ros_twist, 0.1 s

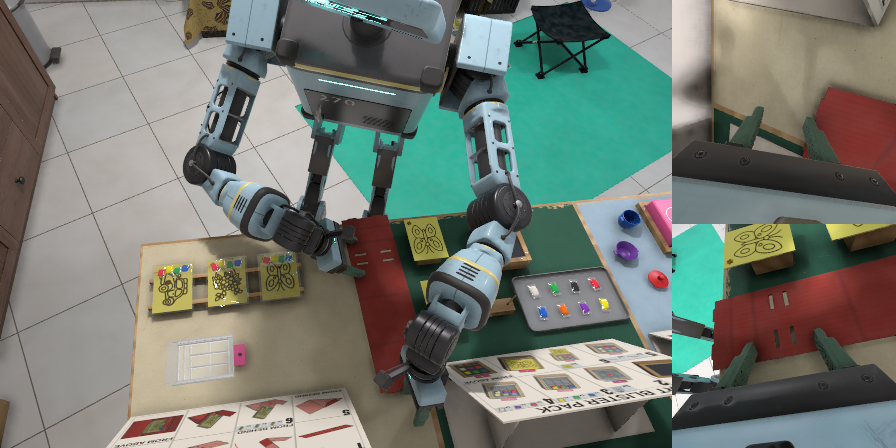R 439 72 18, -26 64 -72, 92 38 0, 80. L 745 246 42, 34 9 -94, -87 -35 -35, 56. Base. Camera 946 74 969, -52 -6 -85, -21 98 6

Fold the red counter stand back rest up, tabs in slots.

right_twist: {linear: {x: 0.000, y: 0.000, z: 0.000}, angular: {x: 0.00, y: 0.00, z: 0.00}}
right_gripper: {position: 0.080}
left_twist: {linear: {x: -0.036, y: -0.020, z: -0.020}, angular: {x: 0.00, y: 0.00, z: 0.00}}
left_gripper: {position: 0.056}
cmd_vel: {linear: {x: 0.000, y: 0.000}, angular: {z: 0.00}}
